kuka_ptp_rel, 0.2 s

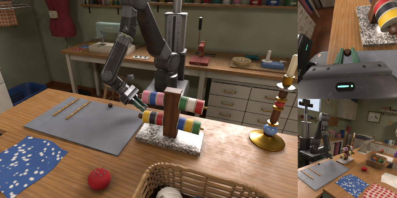R joints 25 43 101 49 72 35, 399 -32 49, 2 79 -62, 100 -3 0, 23. Torso joints 406. Base. Camera 1212 255 570, -84 -27 -48, -31 95 0

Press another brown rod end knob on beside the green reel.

PTP_REL {A1 -2.27, A2 -3.41, A3 1.98, A4 0.90, A5 -0.45, A6 2.17}
GRIP(0.0)
